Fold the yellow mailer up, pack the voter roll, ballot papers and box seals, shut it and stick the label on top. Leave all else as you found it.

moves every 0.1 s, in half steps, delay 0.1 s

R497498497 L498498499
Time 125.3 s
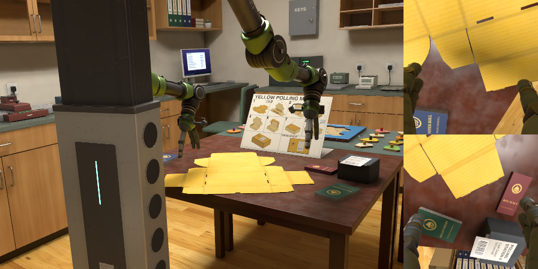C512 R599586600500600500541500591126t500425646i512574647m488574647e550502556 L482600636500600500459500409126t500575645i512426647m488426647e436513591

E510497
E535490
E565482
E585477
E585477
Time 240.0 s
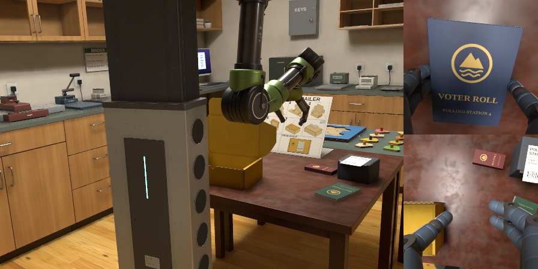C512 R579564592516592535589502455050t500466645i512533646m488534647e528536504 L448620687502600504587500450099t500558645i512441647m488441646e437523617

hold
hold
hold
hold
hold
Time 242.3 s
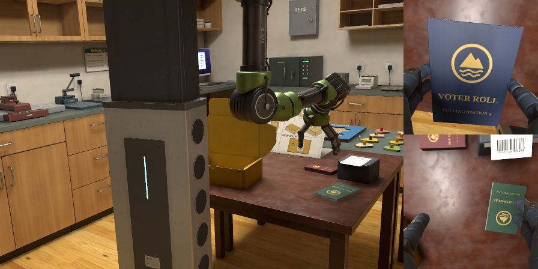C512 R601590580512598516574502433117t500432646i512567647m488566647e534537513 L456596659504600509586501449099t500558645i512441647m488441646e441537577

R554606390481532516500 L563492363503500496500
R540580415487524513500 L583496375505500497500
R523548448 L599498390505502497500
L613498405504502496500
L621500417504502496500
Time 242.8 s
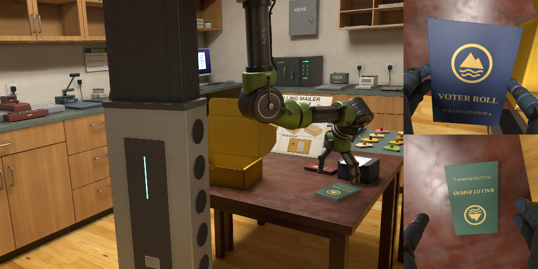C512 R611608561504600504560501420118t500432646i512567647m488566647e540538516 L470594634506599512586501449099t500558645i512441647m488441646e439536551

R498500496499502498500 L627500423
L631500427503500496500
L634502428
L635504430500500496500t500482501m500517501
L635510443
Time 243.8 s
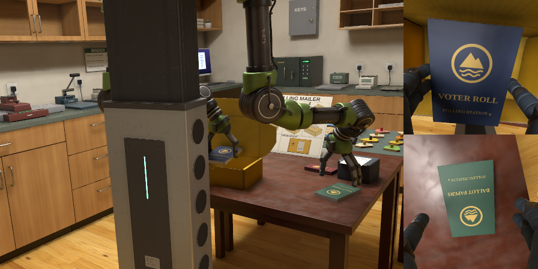C512 R612609561504600503558500419118t500432646i512567647m488566647e540538516 L517598611508599514585501448099t500558645i512441647m488441646e431537558

L500548500
L498552501
L500554504
L504556509
L504554509
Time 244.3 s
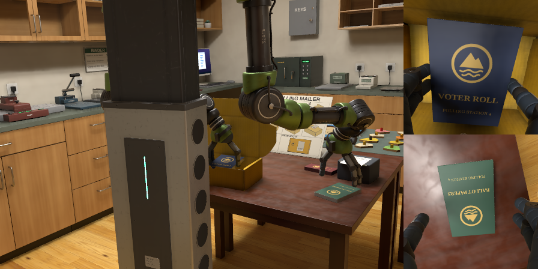C512 R612609561504600503558500419118t500432646i512567647m488566647e540538516 L518608611508599514585500448099t500558645i512441647m488441646e432537559

L503550505
L501542502
L497534499
L497524499
L499516498
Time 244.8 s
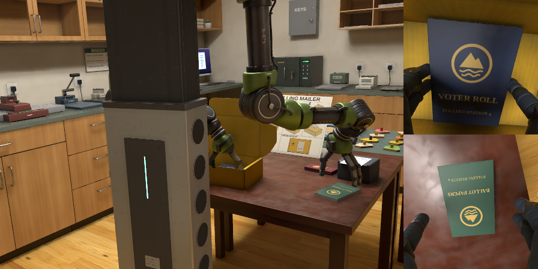C512 R612609561504600503558500419118t500432646i512567647m488566647e540538516 L519617612508599514585500448099t500558645i512441647m488441646e435537561

hold
hold
hold
hold
R501528502500498500500t500504500i500496500m500496500 L497500499t500489501i500508501m500510501
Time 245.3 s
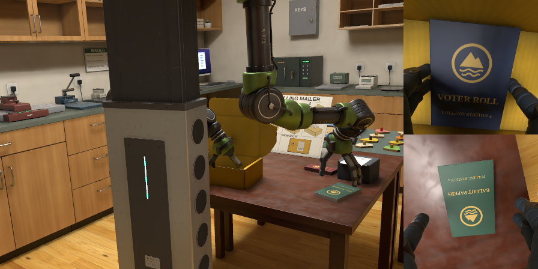C512 R612609561504600503558500419118t500432646i512567647m488566647e540538516 L519620612508599514585500448099t500558645i512441647m488441646e436537562

R502554504500496500500 Lt500498500i500501500m500502500
R502566504t500504500i500496500m500496500 Lt500501500i500499500m500499500
R501560502t500504500i500496500m500496500 L499498498t500502500i500498500m500498500
R500542500t500504500i500496500m500496500 L499484498t500503500i500497500m500497500
R497528499t500504500i500496500m500496500 L496466497t500507500i500494500m500494500
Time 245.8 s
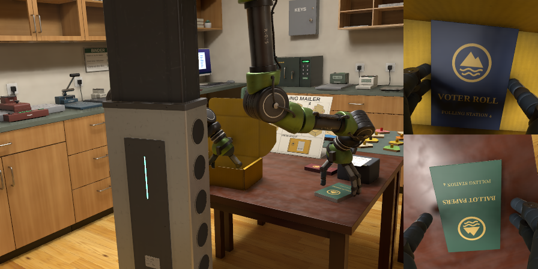C512 R613619561504600503560500420106t500438646i512561647m488561647e543538517 L519620612508599514585500448104t500560645i512439647m488439646e436537562

Rt500504500i500496500m500496500 L494438492t500511500i500491500m500491501
Rt500504500i500496500m500496500 L490416485t500509500i500494500m500493501
Rt500504500i500496500m500495500 L487406478
Rt500504500i500496500 L483404475t500501500
Rt500504500i500496500m500494501 L481406471m500501500
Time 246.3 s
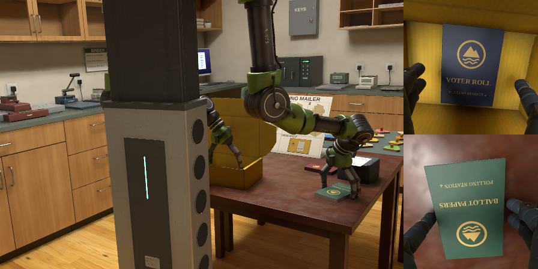C512 R612621561505600503560500420097t500443646i512556647m488559646e544537518 L518607610509599514585500448124t500571645i512430647m488430647e432537559

Rt500504500i500496500m500493501 L477406476
Rt500504500i500496500 L458410505505498497500
Rt500505500i500496500 L437414540509496496500
Rt500499500i500495500 L420418567513496494500
Rt500499500i500501500 L413420580514494493500
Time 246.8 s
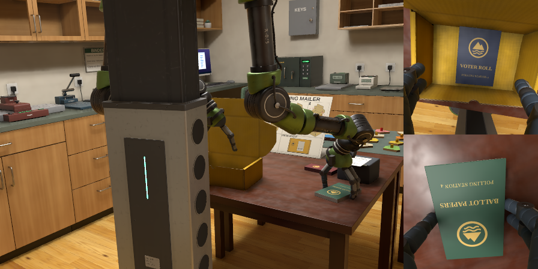C512 R613621561505600503560500420091t500447645i512552647m488558646e544537518 L510589611510598517586500449123t500571645i512430647m488431647e426535553

Ri500501500 L410422583516494492500
R497502499t500504500i500498500m500496501 L408422584517494494500
Rt500511500i500492500m500491501 L408422584517494494500
Rt500518500i500486500m500485501 L409420586517494494500
R497496499t500518500i500485500m500483501 L409420586514494493500
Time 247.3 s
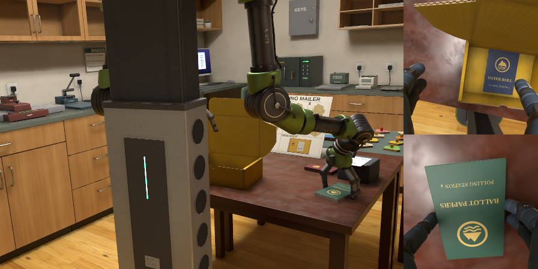C512 R613621561505600503560499420090t500447645i512551647m488558646e544537518 L495575626515595526588500452123t500571645i512430647m488431647e430535545

R497488499t500518499i500482499m500483501 L412426583514494493500
R497468499i500479499m500487501 L434446560
R500450500t500518499 L462468535508496498500
R499454498i500481499m500489500
hold
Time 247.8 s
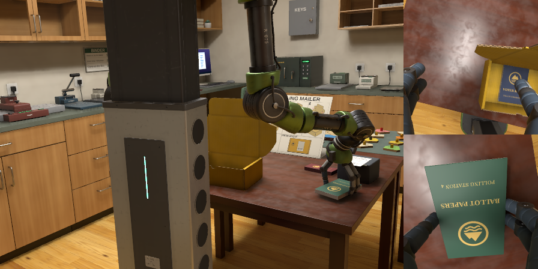C512 R613616561504600503560500420084t500450645i512551646m488552647e543538517 L480562640518592534589500455123t500571645i512430647m488431647e437536548

R498486496
hold
R500496500
hold
hold
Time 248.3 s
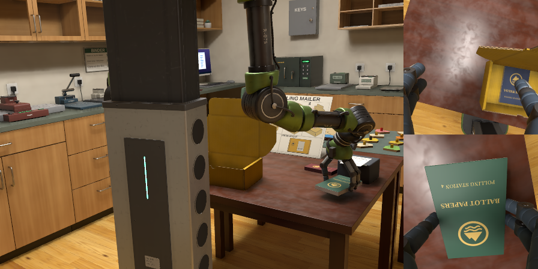C512 R612614561504600503560500420084t500450645i512551646m488552647e542538517 L480561641517592535590500455123t500571645i512430647m488431647e437536548

hold
L496502497
hold
L497502499
hold
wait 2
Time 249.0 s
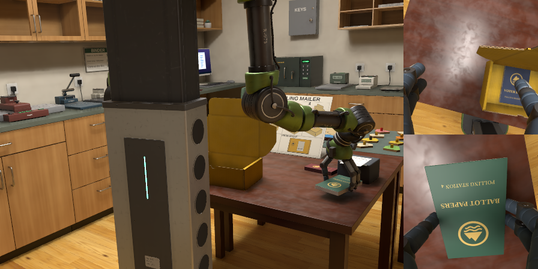C512 R612614561504600503560500420084t500450645i512551646m488552647e542538517 L480562641517592535590500455123t500571645i512430647m488431647e437536548

R462480519502492499500
R428462539503486496500
R398446556504480496500
R387440561504480496500
R386440562505478497500
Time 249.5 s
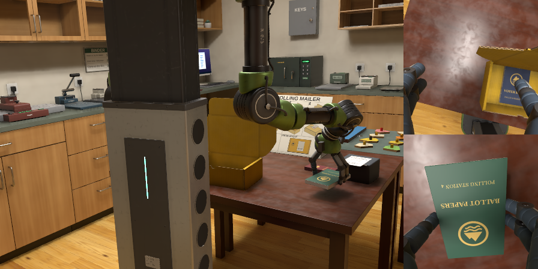C512 R602609567506600505566500424084t500450645i512551646m488552647e536537514 L480562641517592535590500455123t500571645i512430647m488431647e437536548

R383444561505478497500
R378450557507478496500
R373458550507478496500
R368470540507478496500
R362480533507476496500
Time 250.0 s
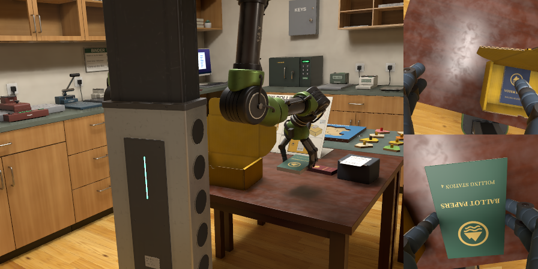C512 R579599579508599509576500435084t500450645i512551646m488552647e526536504 L480562641517592535590500455123t500571645i512430647m488431647e437536548

R360490524507476496500
R358496520505478497500
R359500522505484497500
R361502530
R366502545503496501500
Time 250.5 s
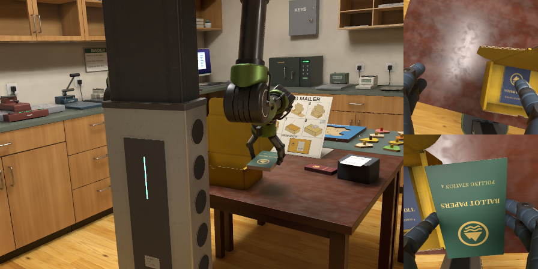C512 R551597585510599513584499446084t500450645i512551646m488552647e527533490 L479562641517592535590500455123t500571645i512430647m488431647e437536548

R373502564
R384502581
R393502594
R398500605
R407500605
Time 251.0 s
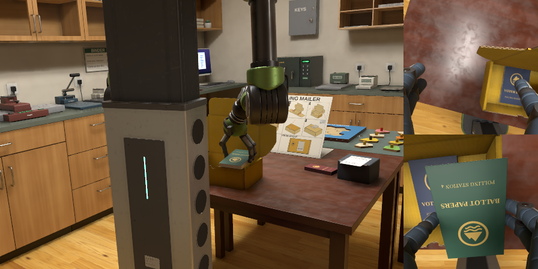C512 R528598599509599514585499447084t500450645i512551646m488552647e540535494 L480562641517592535590500455123t500571645i512430647m488431647e437536548

R434510578
R463522546
R486538516
R496550504
R503558505
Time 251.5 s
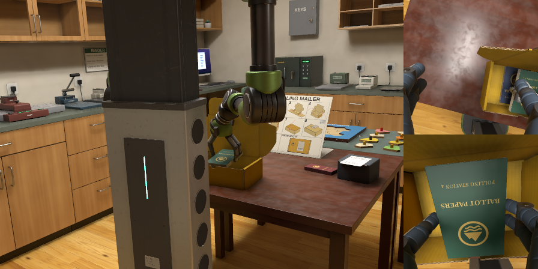C512 R518602611509599514585500447084t500450645i512551646m488552647e541537509 L479562641517592535590500455123t500571645i512430647m488431647e437536548

R507558510
R507554510
R505550506
R503542501
R502532499
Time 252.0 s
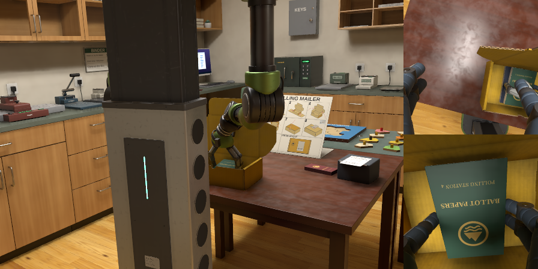C512 R519612613509599514585500447084t500450645i512551646m488552647e540537512 L479562641517592535590500455123t500571645i512430647m488431647e437536548

R501520497
R499514498
R499508498
hold
hold
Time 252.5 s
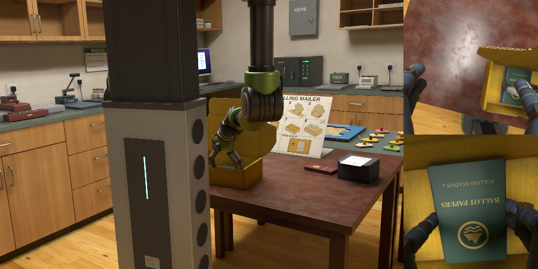C512 R519617613509599514585500447084t500450645i512551646m488552646e540538514 L479562641517592535590500455123t500571645i512430647m488431647e437536548

hold
Rt500509500i500490500m500495500
Rt500501500i500500501m500500501
Rt500499500i500502500m500502500
Rt500497500i500503500m500503500
Rt500496500i500503500m500504500
Rt500491500i500507500m500508500
Rt500484500i500514500m500515500
